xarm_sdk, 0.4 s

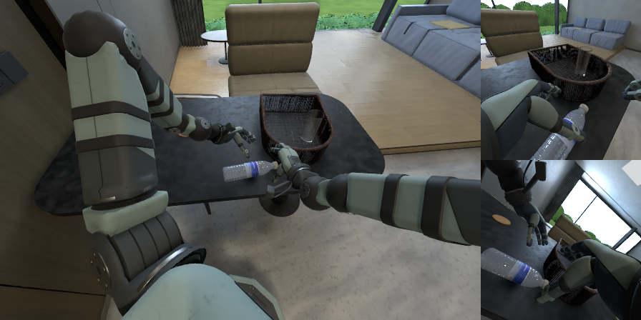R 447 186 182, 16 46 -87, 72 55 43, 81, tips 13 -10 103, 18 89 104, 3 90 105, -11 90 102. L 484 303 153, 22 -71 -67, -91 -40 12, 81, tips 13 8 104, 17 -87 105, 3 -87 105, -11 -87 103. Camera 113 50 628, 49 40 -78, 63 -78 0
right.set_servo_cartesian([447.1, 186.3, 181.5, 154.0, -13.9, 134.1])
right.set_gripper_position(850)
right.move_thumb(12.5, -10.4, 103.3)
right.move_index(17.7, 89.0, 104.3)
right.move_middle(3.3, 89.6, 105.3)
right.move_ring(-10.5, 89.9, 102.2)
left.set_servo_cartesian([483.8, 303.3, 153.2, 170.0, -47.3, -59.1])
left.set_gripper_position(850)
left.move_thumb(12.8, 8.2, 104.0)
left.move_index(17.3, -87.3, 104.8)
left.move_middle(3.4, -86.6, 104.8)
left.move_ring(-11.1, -86.6, 102.5)

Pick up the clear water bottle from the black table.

right.set_servo_cartesian([447.4, 186.9, 181.1, 154.1, -13.8, 134.1])
left.set_servo_cartesian([532.7, 283.6, 219.5, 168.4, -52.0, -66.2])
left.move_thumb(12.9, 8.8, 104.0)
left.move_index(17.4, -86.8, 104.9)
left.move_middle(3.4, -86.3, 104.9)
left.move_ring(-11.0, -86.8, 102.5)
